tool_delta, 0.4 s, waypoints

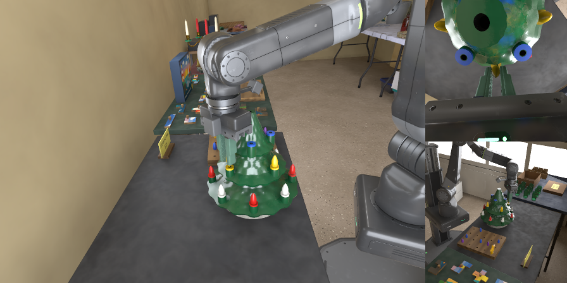R 6 308 455, 0 100 0, 64 0 -76, 13. Base. Camera 478, -5 50 86, 100 9 0

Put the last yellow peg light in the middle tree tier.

R501500516500500500487 B500500500
